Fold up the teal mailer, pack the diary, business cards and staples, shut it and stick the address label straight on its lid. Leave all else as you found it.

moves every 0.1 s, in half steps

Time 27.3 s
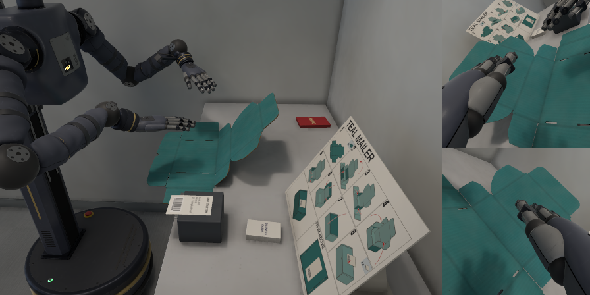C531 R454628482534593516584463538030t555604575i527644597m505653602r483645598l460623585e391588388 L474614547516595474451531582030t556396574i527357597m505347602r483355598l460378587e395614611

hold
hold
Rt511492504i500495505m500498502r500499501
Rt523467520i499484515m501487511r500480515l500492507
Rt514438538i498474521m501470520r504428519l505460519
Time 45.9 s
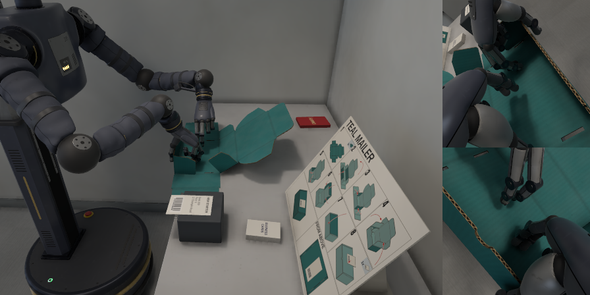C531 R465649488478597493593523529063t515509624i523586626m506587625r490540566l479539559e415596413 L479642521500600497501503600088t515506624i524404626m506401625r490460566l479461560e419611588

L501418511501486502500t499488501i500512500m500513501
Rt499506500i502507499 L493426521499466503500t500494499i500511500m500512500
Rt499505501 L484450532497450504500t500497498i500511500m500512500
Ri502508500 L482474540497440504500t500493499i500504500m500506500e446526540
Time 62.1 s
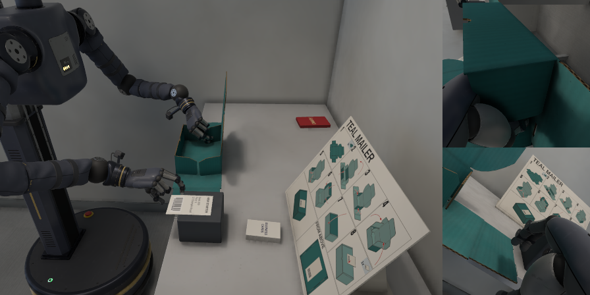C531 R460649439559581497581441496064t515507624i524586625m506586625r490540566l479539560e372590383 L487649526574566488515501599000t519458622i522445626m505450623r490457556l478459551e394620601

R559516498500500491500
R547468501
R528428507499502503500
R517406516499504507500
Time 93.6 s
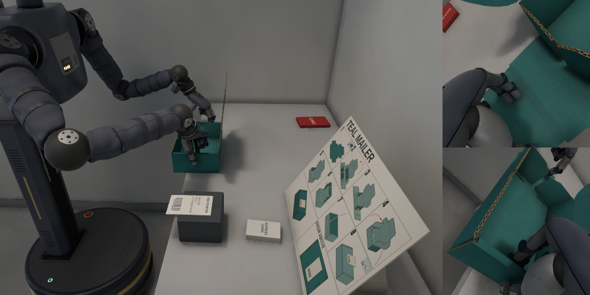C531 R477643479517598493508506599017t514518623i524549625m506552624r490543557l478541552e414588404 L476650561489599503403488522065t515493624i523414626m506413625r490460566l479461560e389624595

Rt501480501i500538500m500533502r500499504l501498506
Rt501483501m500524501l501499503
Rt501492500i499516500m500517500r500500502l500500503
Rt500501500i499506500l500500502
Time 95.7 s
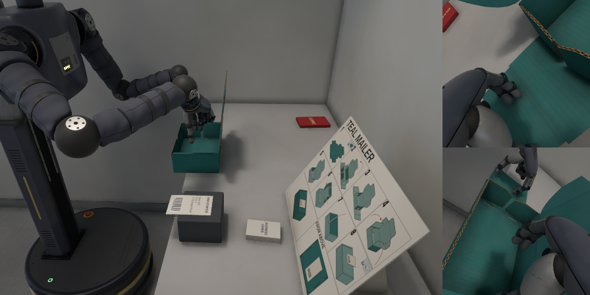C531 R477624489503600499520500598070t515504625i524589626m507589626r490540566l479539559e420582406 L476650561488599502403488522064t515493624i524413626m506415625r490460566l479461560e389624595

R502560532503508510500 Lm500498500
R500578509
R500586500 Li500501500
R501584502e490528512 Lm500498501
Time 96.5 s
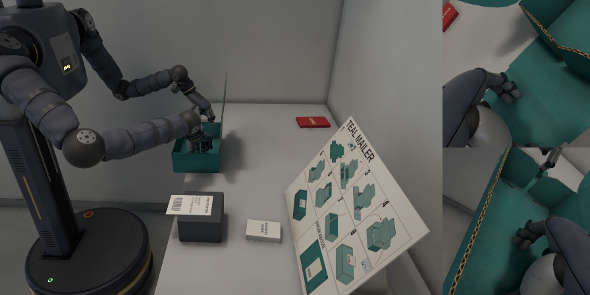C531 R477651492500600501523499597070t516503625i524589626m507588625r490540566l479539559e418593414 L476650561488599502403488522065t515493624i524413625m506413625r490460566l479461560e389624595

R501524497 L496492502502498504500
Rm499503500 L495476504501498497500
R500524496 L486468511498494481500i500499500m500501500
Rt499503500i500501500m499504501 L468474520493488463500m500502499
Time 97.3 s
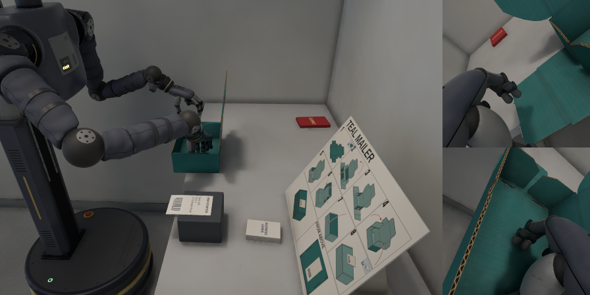C531 R477651492501600501523499597071t516502624i524589625m506588625r490540566l479539559e418593414 L466641566524597497404525509065t515493624i524413625m506413625r490460566l479461560e362626599

Rm500504501
Rm500505501 L504502500
Rt497506501 L501506502501500497500
L495528503498496477500
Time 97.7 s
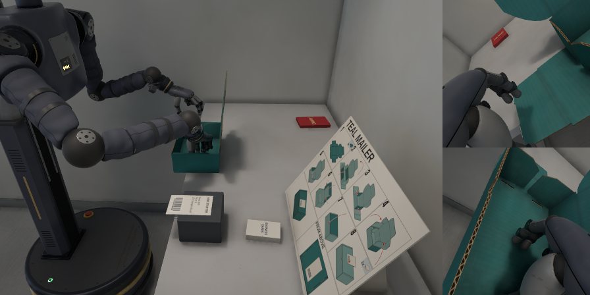C531 R477651492500600501523499597071t516503624i524590625m506589625r490540566l479539559e418593414 L466642567528596498404528509065t515493624i524413625m506413625r490460566l479461560e360626599

Ri499500500m500505502 L488552503496494455500
R498524496498500501500 L493558504496494446500
Rt497506500 L508554503497494448500
Rt497506500 L527534500499496465500
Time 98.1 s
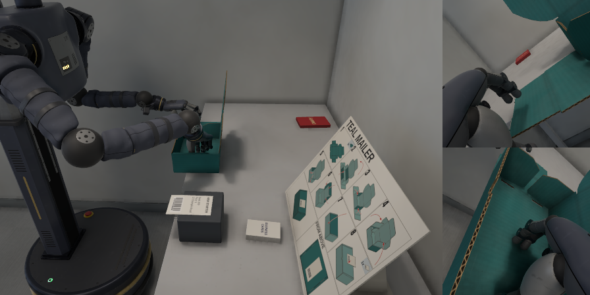C531 R477651492501600500523499597071t516503625i523590625m506589625r490540566l479539559e418593414 L467653567560580497420560504065t515493624i524413625m506413625r490460566l479461560e341626586

L545504496499498485500
Rt497507500m500505502 L544462494500498496500
Rt496507500i501500500 L526428490499496503500
L513410480501496506500e528504513
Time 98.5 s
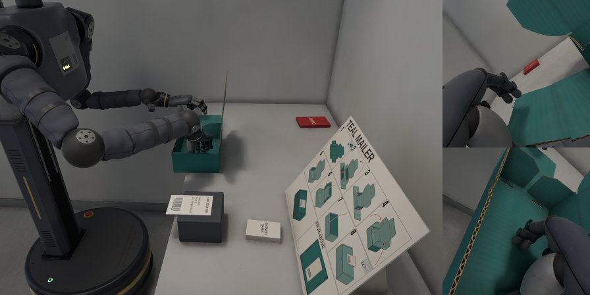C531 R477651492501600501523499597069t515505624i524590625m506589625r490540566l479539559e418593414 L474642566562578498422562502067t515495624i524413625m506413625r490460566l479461560e346629582

Rm500506501 L509406469502496508500e542504526
L509414455500494509500e552508510
Rm501506501 L508422443499494507500t500497500e562512494
Rt499503500 L507432428499496507500e572510492
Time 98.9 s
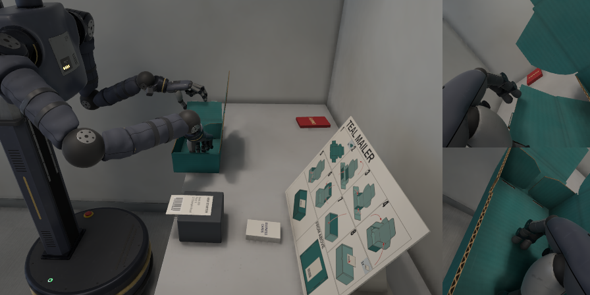C531 R477651492501600500523500597067t513507624i524590625m506589625r490540566l479539559e418593414 L474624555558581501419558499067t515495624i524413625m506413625r490460566l479461560e357630584

Rt499502500 L504444418500496509500t500496500e581506494
Rt500501500 L504462411500496513500e594502488
Rt500500501 L504482409500496522500e606498480
L509504418497498539500e623488473
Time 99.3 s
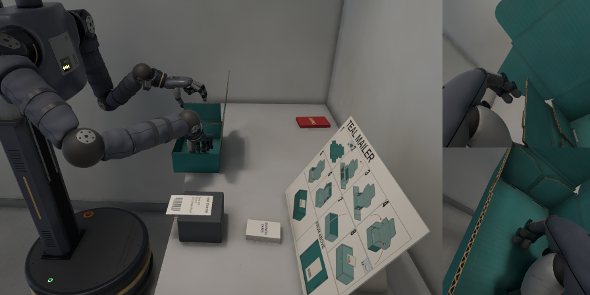C531 R477651492501600500523500597067t514507624i524589625m506589625r490540566l479539559e418593414 L474617536547588502412547496064t514492624i524413625m506413625r490460566l479461560e377631581

Rt500499500 L513522431496500555500e634474473
L514534446499506563500e627460487
Rt501498500 L514538460501516562500t504500501e612452506
Rt501498500 L510532480503534547500t506502501e575460526
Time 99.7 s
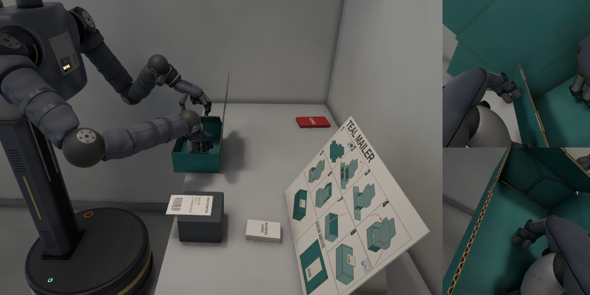C531 R478651492501600500523499597067t514507624i524589625m506589625r490540566l479539559e418593414 L475624526506600501400506505062t513491624i523413625m506413625r490460566l479461560e404623579

L506522495503552530500t507503501e538472537
Rt501497500 L507518505503562516500t501502500
Rt501496500 L508516507502566508500
L511516508502566504500t498501499i501502500
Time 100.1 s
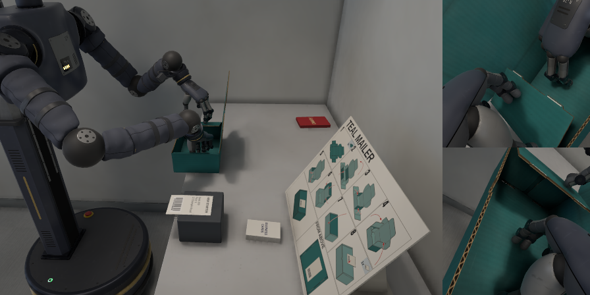C531 R478651492501600500523499597068t514506624i524589625m506589625r490540566l479539559e418593414 L476628527496600504413495549065t516493625i523412625m506413625r490460566l479461560e410617588

Rt502496500 L513516509504566498500
Rt502495500 L516516510504568494500t499500500
Rm500507501 L515516508505568493500
L517516507508566494500
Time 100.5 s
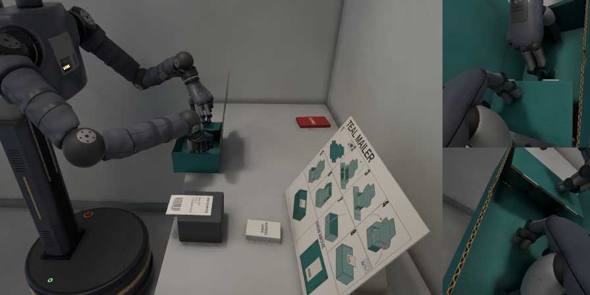C531 R478651493501600500523499597068t514506624i524589625m506589625r490540566l479539559e418593414 L478630529503600508443495582065t515493624i524413625m506413625r490460566l479461560e413612596

Rt502494500m500508501 L518514505512564492500
Rt503494500 L520512504514564491500
L520512504514564491500
Rt503493500 L515508504510546493500i500502500
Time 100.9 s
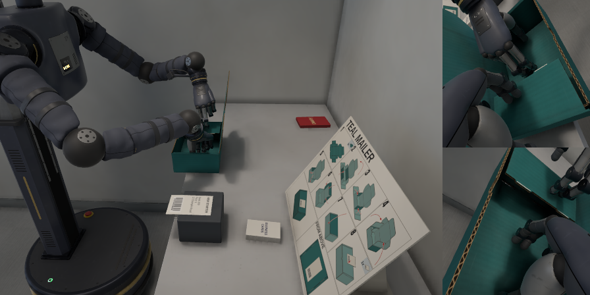C531 R478651493501600500523500597069t514506624i524589625m506590625r490540566l479539559e418593414 L483632531516598513491488599065t515493625i524413625m506413625r490460566l479461560e419606597

L507506501504520498500
Rt503493500
L504502498500500500500
Rt504493500 Li500503500m500502500
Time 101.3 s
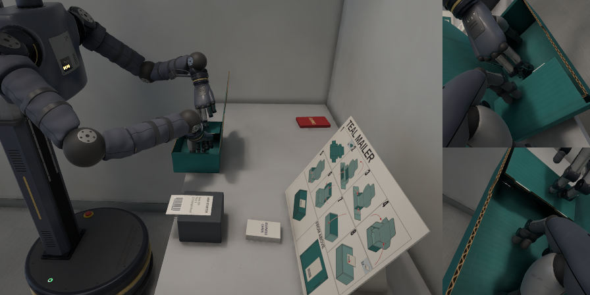C531 R478651493501600500523500597069t514505625i524589625m506590625r490540566l479539559e418593414 L483632531517598513495488599064t515493625i524415625m506413625r490460566l479461560e421605597

L503512501503502496500t500496500i500506500m500505500
L503528505506506490500
Rt503494500m500505502 L503534505510506488500t500496500i500505500m500505500
Rt500505500i499497500m500498500r500500499 L502534508512504492500t500496500m500505500
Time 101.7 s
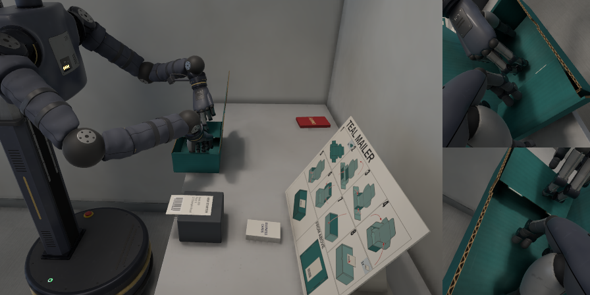C531 R477651493501600501523499597075t516500625i524590625m506591625r490540566l479539559e418593414 L483636531524596516498484599056t515489625i524418625m506419625r490460566l479461560e419606598

Rt500516500i499493500m500492500r500500497l500500498 L503526505511502495500t500496500i500505500m500505500
Rt500528499i499488500m500487499 L504520505511498495500t500496500i500505500m500505500
Rt501531498i499487500m500485499r500500497l501500497 L503516501512496497500t500496500i500501500m500501500
Rt501525498i500491500m500491499r500500497 L503514501512496497500t500496500i500499500m500499500
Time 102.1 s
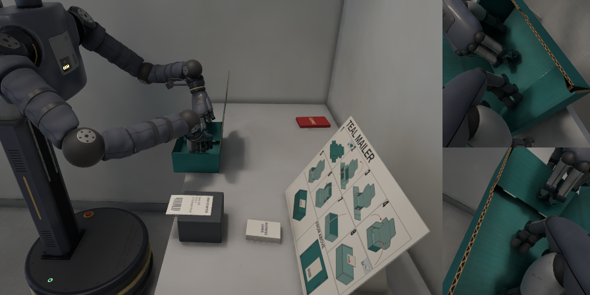C531 R477651492501600500523500597053t515513625i523583625m506578624r490540563l479539557e418593414 L483640532526593524496476597048t515484625i524420625m506423625r490460566l479461560e419606598

Rt501513499i500496500m500501500l501501498 L505514502510498497500t500496500
Rt500501500i500500501m500506501r500500497l500500498 L505514502510498497500t500496500
Rt500495500i500502500m500507501l500500498 L503512501510496497500t500496500
Rt500492501i500504500m500506501r500501497l500500498 L502512499510496497500t500496500
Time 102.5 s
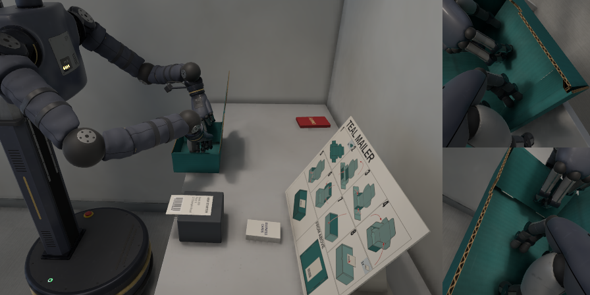C531 R477651492501600501523499597049t516518624i523581625m506584625r490540560l479540554e418593414 L483642532528591531493469595045t516480625i524419625m506421625r490460566l479461560e419606596

Rt500491501i500506500l500501498 L503514501510498497500t499496500
Rt500490501m500503500r500502500l500501500 L503514501510498497500t499496500
Rt500490501m500503500l500500501 L503514501511498499500t500496500
Rt500489500i501505500m500503500r500500503l500499503 L504512500511498499500t500496500
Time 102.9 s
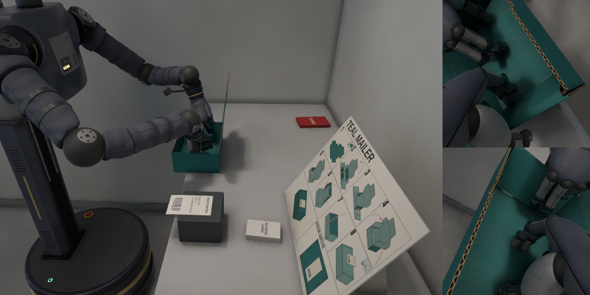C531 R477651493501600500523500597053t515517624i523583625m506587625r490542559l478540554e418593414 L483644533529588538491463592040t515475625i524419625m506420625r490460566l479461560e420607595

Ri501506500 L504510498508498498500t500496500
Rr500499503l501500502 Lt500496500
Rl501500502 Lt500496500
R496524493m500501500r500500502 Lt501493498i499504500m500504499r500500499
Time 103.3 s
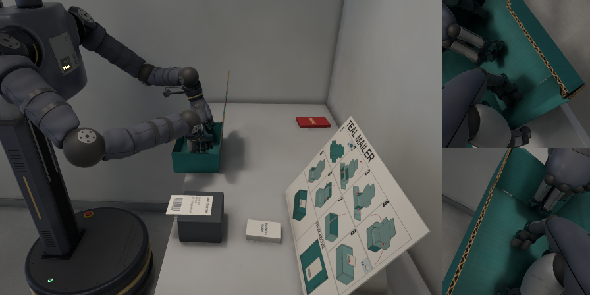C531 R477651493501600501523499597058t515512624i523583625m506588625r490541562l479540556e418593414 L483644533530586541490460591037t515472625i524419625m506420625r490460566l479461560e420607594

Rt500493501r500500502 Lt501493498i499505500m500505499r500500498l500499498
Rl500500501 Lt501493498i499506500m500506499r500500497
R496524495 L503502501t500494498i500506499m500505499l501500498
Lt500493498m500505499r500499498l501500498
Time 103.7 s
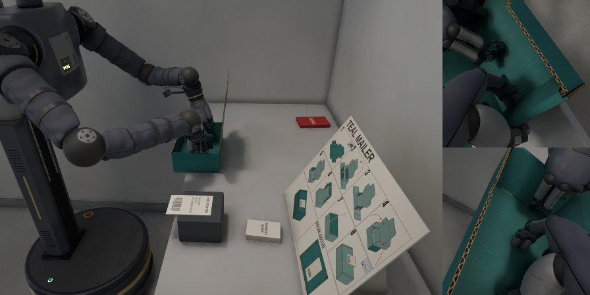C531 R477651493500600500523500597064t515508624i524586625m506588625r490541564l479540558e418593414 L483644533530587540491461592030t515467623i523422625m506423625r490460564l479461558e420607594

Rt500497500l500500501 L503500501t500492498i500505499m500506499r500499498
Li500505500m500507499l500499498
Rr500500501 L504498498t500491498i500506500m500508499r500500498
Lt500491497i500507499m500509498
R497524495 L504498500t500489497i499508499m499510498
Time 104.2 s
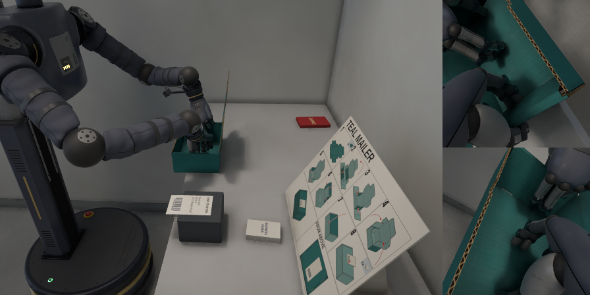C531 R477651493501600500523500597066t515506624i524586625m506588625r490541565l478540559e418593414 L483644533529587540491461592027t516466623i524423625m507423625r490459561l479460555e420607594

L503496501t500488496i499509498l500500499
Lt500487496m499511497r499499499
L504496498t501486496i499509499m500511497
L504496498t501485495i499509499m500511497
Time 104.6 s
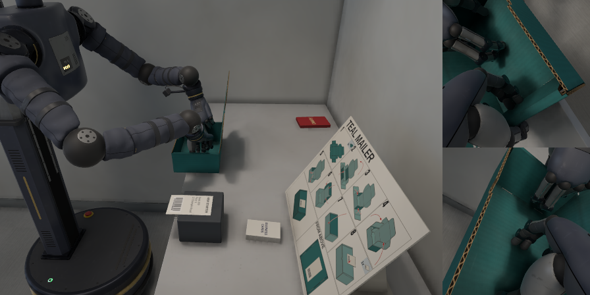C531 R477651493500600500523499597066t515506624i524586625m506588625r490541565l478540559e418593414 L483644533530587540491461592024t516464623i523426625m506425625r490459560l478460554e420606594

L502494499t500485494i499509499m500512497r500500499
Lt500483493i499510498m500512496l500500499
Lt500482493i499510498m500512496
hold
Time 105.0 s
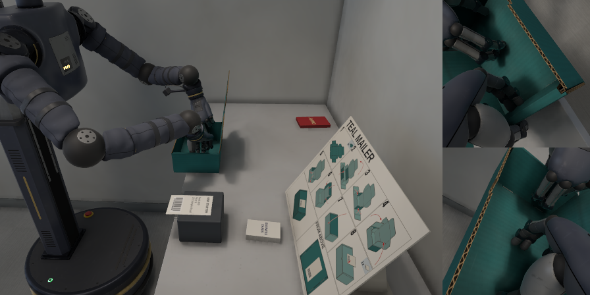C531 R477651493501600501523499597066t515506624i524586625m506588625r490541565l478540559e418593414 L483643533530587540491461592018t516462623i523429624m506429624r490459559l478460554e420606595

Lt500481492i500509498m500511497r500499499l501499499
Lt500480492i500510498m499511497
Lt501479491m499511497r500499499
L501498493t501478490i499509498m499511497
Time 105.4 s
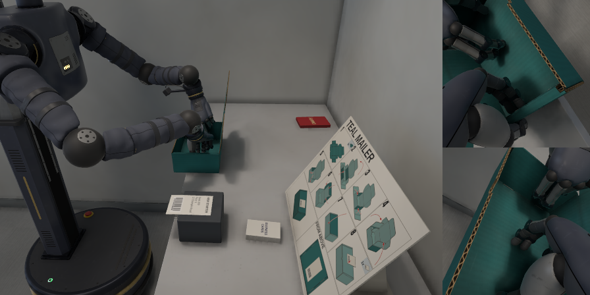C531 R477651493501600501523499597066t515506624i524586625m506588625r490541565l478540559e418593414 L484643534530587540490461591012t516460622i524433624m506433623r490458558l479459553e420606595

Lt501477490i499509498m500511497r500500499
Lt501476489i499509498m500511497l500500499
R495524494 Lt501476488i499509497m500512496
Lt501475488i498511497m500513495r500499499
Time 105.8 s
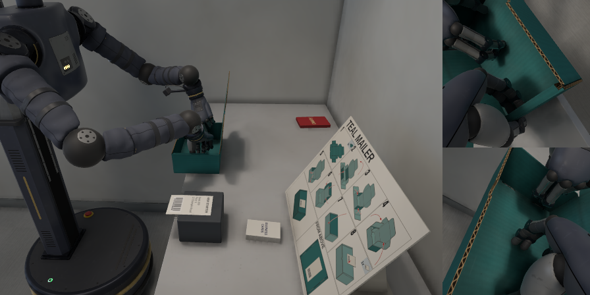C531 R478651492501600501523499597069t515503624i524587625m506588625r490541565l478540559e418593414 L484643533530587540490461591007t516457622i524436624m506434623r490458558l479459552e421606594

Lt501474487m500514495
Lt502473485i498512496m499514494
R496524497 L501500497498500501500t502472485m499515494r500500499
L502500499487504502500
L500500500474508502500
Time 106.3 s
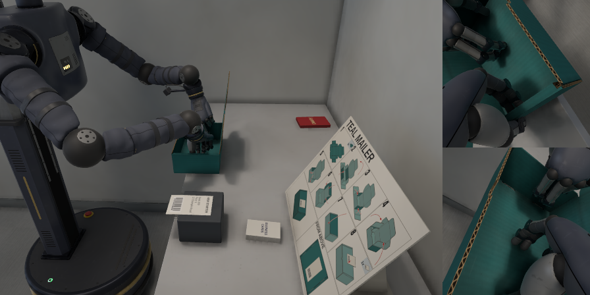C531 R478651492501600501523499597069t515503624i524587625m506588625r490541565l478540559e418593414 L484643533530589536492465593006t515457622i523436624m506435624r490457557l478459552e419606596

L500502500467510501500t502471484i499513495m499516493l500499499
L501504502467510501500
L502508499472508502500
R496524495 L502514499479506502500
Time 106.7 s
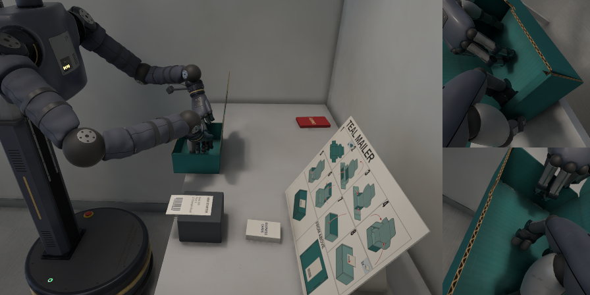C531 R478651492501600501523499597069t515503624i524586625m506588625r490541565l478540559e418593414 L484644534531594512499487599004t514456622i523437623m505437624r490457556l478458551e413608602

L501520497487504500500
L500528496492504502500
R496524495 L502534495
L500540496497502504500t506469483i498512496m500513494
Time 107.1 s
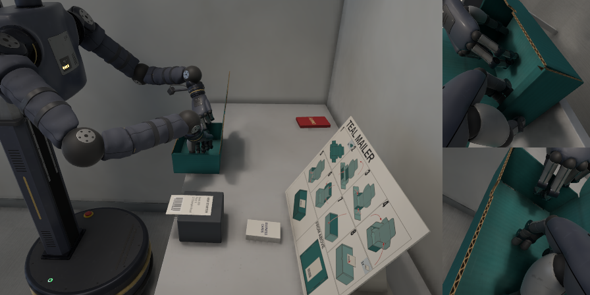C531 R477651492501600500523499597069t514503624i523587625m506588625r490541565l478540559e418593414 L484644534533594504501495600003t514456622i523438623m505437623r490457556l478458551e411609603

L500548496495502504500
L501552497
L499552498
hold
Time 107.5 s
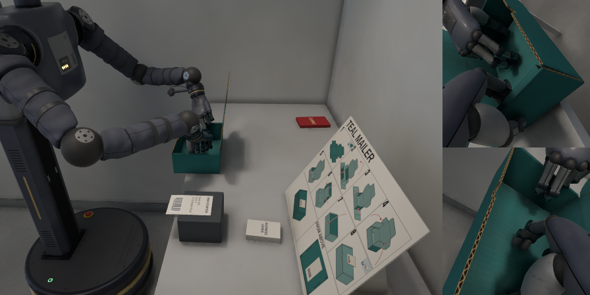C531 R477651492502600500523499597069t513504624i523587625m506589625r490541565l478540559e418593414 L484645533534594501502498600003t514458623i522440623m505439623r490456555l478458551e410610604

hold
hold
hold
hold
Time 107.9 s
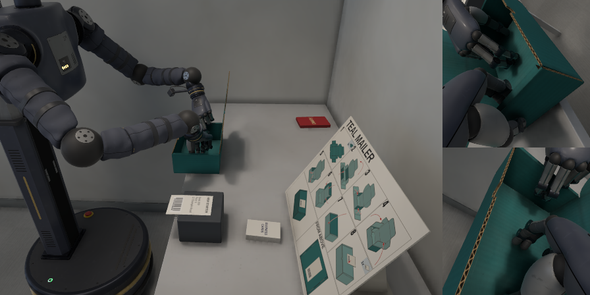C531 R477651492501600500523499597069t513504624i523588625m506589625r490541565l478540559e418593414 L484645533534594501502498600003t514458623i522440623m505439623r490456555l478458551e410610604

hold
R501524497 L500550500
Lt505473486i499508497m500509496
L499544498t502489496i500503499m500504499r500500501
